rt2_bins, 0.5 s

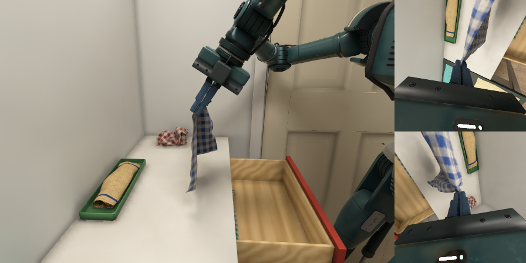R 548 -163 1057, 53 0 -85, 85 -1 53, 2. L 546 100 1070, 52 -1 -85, -85 1 -52, 2. Base. Camera 481 665 1208, 11 -94 -32, -99 -11 0

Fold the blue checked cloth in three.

0 128 129 129 128 128 128 255 128 128 128 128 128 128 255 128 128 128
